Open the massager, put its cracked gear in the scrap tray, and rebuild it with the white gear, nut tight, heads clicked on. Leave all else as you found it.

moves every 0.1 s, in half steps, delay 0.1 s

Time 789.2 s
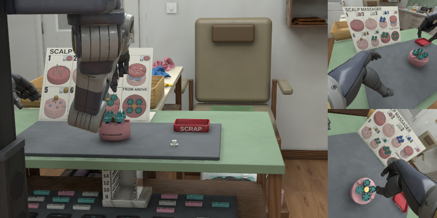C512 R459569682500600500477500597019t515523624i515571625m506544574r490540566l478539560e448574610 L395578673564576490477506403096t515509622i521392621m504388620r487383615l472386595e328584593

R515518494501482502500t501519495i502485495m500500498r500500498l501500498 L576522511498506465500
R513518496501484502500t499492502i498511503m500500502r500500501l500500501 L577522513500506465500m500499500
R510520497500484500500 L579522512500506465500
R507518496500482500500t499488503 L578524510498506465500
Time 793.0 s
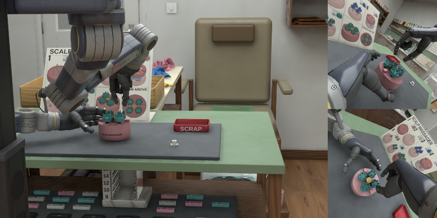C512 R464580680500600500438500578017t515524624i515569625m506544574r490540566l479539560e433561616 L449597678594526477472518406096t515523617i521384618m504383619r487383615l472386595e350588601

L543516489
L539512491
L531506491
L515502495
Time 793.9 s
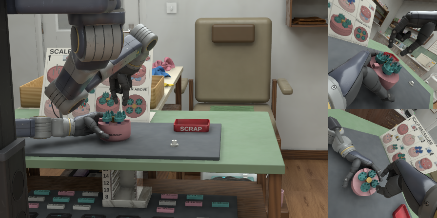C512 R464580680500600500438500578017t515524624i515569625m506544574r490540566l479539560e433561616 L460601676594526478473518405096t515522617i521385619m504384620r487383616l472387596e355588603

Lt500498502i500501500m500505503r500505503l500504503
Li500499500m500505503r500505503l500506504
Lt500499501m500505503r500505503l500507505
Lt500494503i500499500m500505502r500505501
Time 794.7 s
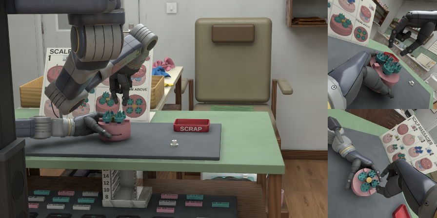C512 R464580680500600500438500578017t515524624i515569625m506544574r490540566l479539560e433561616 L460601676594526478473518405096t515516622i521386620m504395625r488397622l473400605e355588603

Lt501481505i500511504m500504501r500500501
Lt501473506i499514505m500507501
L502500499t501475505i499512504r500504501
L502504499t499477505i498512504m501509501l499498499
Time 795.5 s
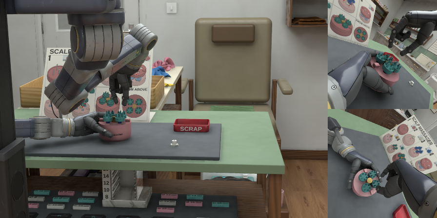C512 R464580680500600500438500578017t515524624i515569625m506544574r490540566l479539560e433561616 L460601676594525478473519406096t515509624i523389621m504394626r487396622l472399604e356588603

R503510503500488500500
R506522507500476500500
R506530505500472500500
R502532501500474500500 Li496510503m502509501
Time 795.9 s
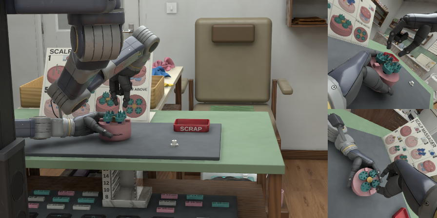C512 R465582681500600500431500572017t515524624i515569625m506544574r490540566l479539560e436562617 L460601676594525478473519406096t515510624i523389622m504395626r487397622l472399604e356588603

R502526499500484500500
R501516498
R499508498
R499502498
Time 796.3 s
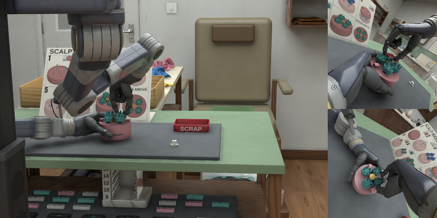C512 R465588682500600500422500563017t515524624i515569625m506544574r490540566l479539560e439563617 L460601676594525478473519406096t515510624i523390622m504395626r487397622l472399604e356588603

hold
Rt500504500i500497500
hold
Rt500504500i500497500 Li495510503r502504501
Rt500503500i500496500
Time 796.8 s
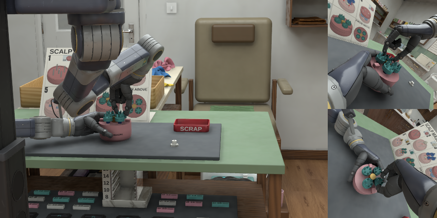C512 R465589682500600500423500563014t515527624i515567625m506544574r490540566l479539560e439563617 L460601676594525478473519406096t515510624i523390622m504395626r487397622l472399604e356588603

Rt500503500
Rt500503500i500496500
Rt500499500i500496500
Rt500498500i500496500
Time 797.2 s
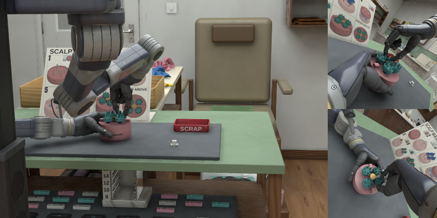C512 R465589682500600500423500563010t515529624i515563625m506544574r490540566l479539560e439563617 L460601676594526478473519406096t515510624i523390621m504395626r488397622l472399604e356588603

Rt500501500i500499500
Rt501510498i501492497m500500499r500500499l500500499
Rt502518495i503485494m500500497r500500497l501500497
Rt502514496i502488496 Lt499483503i494509503
Rm500500497r500500497
R499498498t501513496i501489496m500500497r500500497l501501497
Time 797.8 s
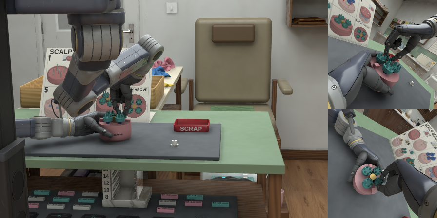C512 R465589682500600500423500563007t515530624i516560625m506544572r490540564l479539557e439563617 L460601676594526478473519406096t515510624i522389621m504395626r488397622l472399604e356588603

R499496498i501488496m500500497
R499494498t502514496m500500497r500500497
R499492498i502487496m500500497r500501497l500500498
R499490498t502517495i502485495m500500497l500500498
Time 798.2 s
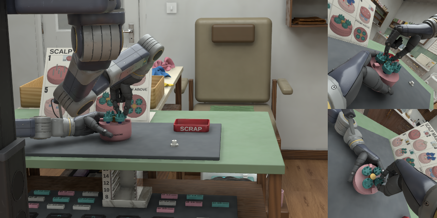C512 R465588682500600500423500563007t515531624i516561625m506544569r490540561l479540555e439563617 L460601676594526478473519406096t515509624i522389621m504395626r488397622l472399604e356588603

R499488498t502519494i503482493m500500497r500501497l500500498
R499484498t503521493i504480492m500500497l500501498
R499482498t503522492i504478491m500500497r500501498
R501480498t503523492i504477490m500501498
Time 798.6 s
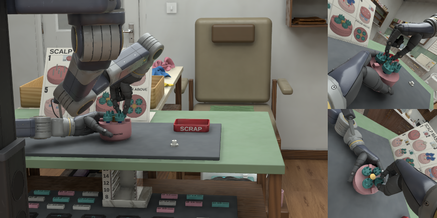C512 R465587682500600500423500563005t515532624i516561625m506544565r490541557l479540552e439563617 L460601676594525478473519406096t516509624i522389621m504395626r488397622l472399604e356588603

R499484498r499501499l500501499e497486509 L499504498m502510501
R500492500
hold
hold
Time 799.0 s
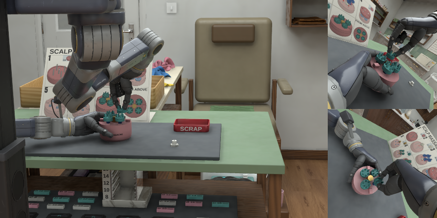C512 R465584682500600500423500563006t515532624i517560625m506545563r490542556l478542551e438561619 L460601676594526478473519406096t515509624i522389621m504395626r488397622l472399604e356588603

hold
R502474491500504500500
R501452483501506502500
R501458462501508502500
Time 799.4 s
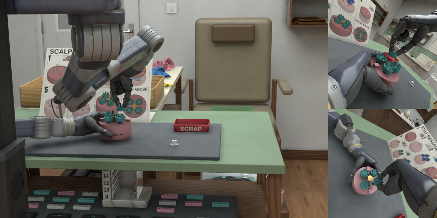C512 R465580681500600500424500565006t515532624i517560625m506545563r490542556l478542551e438560619 L460601676594526478473519406096t515509624i522389621m504395626r488397622l472399604e356588603

R506476444500508500500e463482496
R507500431500508500500e441468492
R504526424501508502500e442478482
R504546424498508501500e455496474
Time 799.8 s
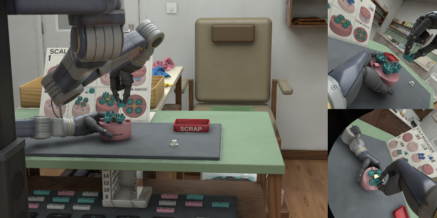C512 R466577668499600501428498570006t515532624i517560625m506545563r490542556l478542551e431556618 L460601676594526478473519406096t515509624i522389621m505395626r488397622l472399604e356588603

R506558429498508501500e469518465
R506564436498508501500e482534460
R508570441498508501500e487538456
R505568455501508502500e488534460 Lt499485503i494509502m501511501r502505501
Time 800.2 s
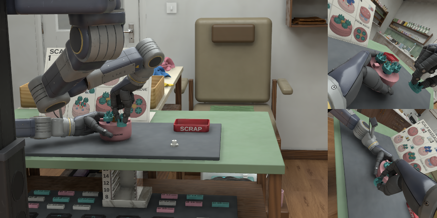C512 R467590654498600501433498574006t515532624i517560625m506545563r490542556l478542551e423560610 L460601676594526478473519406096t515509624i522389622m505395626r488397622l472399604e356588603

R504562470501510502500t504523491r500501500e490526465
R501548483e493516475
R500530494e496508487
R499518498
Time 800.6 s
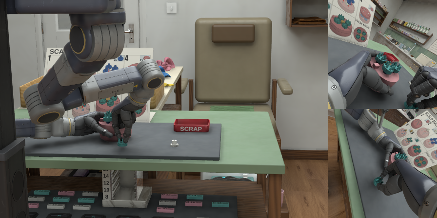C512 R468603648497600501437497578005t516533624i517561625m506545563r490543556l478542551e421565603 L460601676594526478473519406096t515510623i521390621m504395626r488397622l472399604e356588603

R499510498t503521492i502479491
R499504498t501510497i500489497
Rt499500500i501500500
Rt499498500i501502500
